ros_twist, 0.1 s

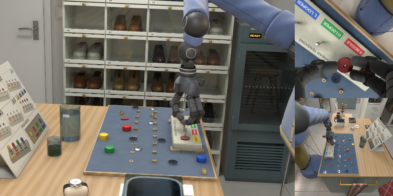R 523 -115 80, 0 0 -100, -63 78 0, 23, tips 0 -23 158, 15 22 160, -15 22 160. Camera 563 1376 610, 6 -96 -29, -100 -8 4

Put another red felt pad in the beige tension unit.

twist: {linear: {x: 0.002, y: 0.000, z: -0.023}, angular: {x: 0.00, y: 0.00, z: 0.00}}
gripper: {position: 0.008}
thumb: {thumb_x: 0.000, thumb_y: 0.000, thumb_z: 0.000}
index: {index_x: 0.000, index_y: 0.000, index_z: 0.000}
middle: {middle_x: 0.000, middle_y: 0.000, middle_z: 0.000}
